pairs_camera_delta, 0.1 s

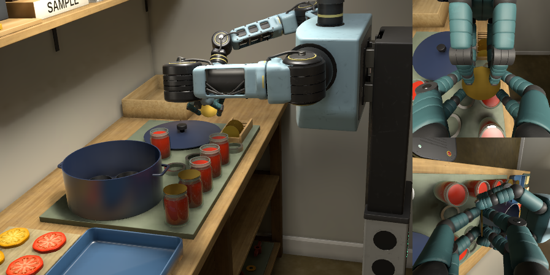R 15 -111 1798, -17 92 -36, -26 -40 -88, 0, tips 19 -8 131, 19 7 131, -19 7 131, -19 -8 131. L 10 -95 1787, 26 38 89, 95 6 -31, 50, tips 19 33 131, 19 -33 131, -19 -33 131, -19 33 131. Base. Camera 777, -6 -93 -37

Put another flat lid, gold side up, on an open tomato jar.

R: position x=+0 y=+0 z=+0 grip=+1 thumb thumb_x=+0 thumb_y=-2 thumb_z=+0 index index_x=+0 index_y=+2 index_z=+0 middle middle_x=+0 middle_y=+2 middle_z=+0 ring ring_x=+0 ring_y=-2 ring_z=+0 | L: position x=+0 y=+0 z=+0 grip=-4 thumb thumb_x=+0 thumb_y=-1 thumb_z=+0 index index_x=+0 index_y=+3 index_z=+0 middle middle_x=+0 middle_y=+2 middle_z=+0 ring ring_x=+0 ring_y=-3 ring_z=+0
